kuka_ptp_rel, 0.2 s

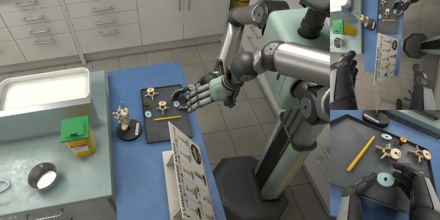R joints 9 60 -76 105 35 -26 123, 456 -286 28, 80 12 -59, 36 -89 30, 35, tips 0 -28 145, 23 26 146, 0 25 147, -23 29 147. L joints 0 142 34 137 -34 38 -173, 393 146 541, 25 -26 -93, -97 -4 -25, 126, tips 0 76 145, 23 -74 147, 0 -74 147, -23 -74 147. Torso joints 934. Base. Camera 572 718 1274, -3 -61 -79, -99 10 -4

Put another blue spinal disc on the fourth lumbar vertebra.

R: PTP_REL {A1 -0.01, A2 0.64, A3 0.18, A4 1.04, A5 -0.06, A6 -0.45, A7 -0.12}
R: GRIP(34.4)
L: PTP_REL {A1 0.13, A2 -0.08, A3 -0.02, A4 0.09, A5 -0.03, A6 0.03, A7 0.01}
